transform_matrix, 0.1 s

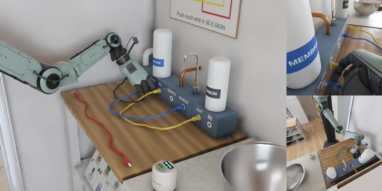R 684 437 892, 41 35 -84, 40 -90 -18, 1, tips 23 40 129, 27 67 132, 8 54 75, -14 52 68. Base. Camera 568 -889 1465, 6 91 -41, 100 -7 0
matrix: 0.820 0.400 0.410 0.684 0.265 -0.899 0.348 0.437 0.508 -0.176 -0.843 0.892; gripper: 0.001; thumb: 0.023 0.040 0.129; index: 0.027 0.067 0.132; middle: 0.008 0.054 0.075; ring: -0.014 0.052 0.068
base: 0.000 0.000 0.000

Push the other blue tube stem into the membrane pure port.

matrix: 0.831 0.360 0.425 0.686 0.229 -0.916 0.330 0.439 0.508 -0.177 -0.843 0.892; gripper: 0.000; thumb: 0.026 0.059 0.119; index: 0.029 0.049 0.120
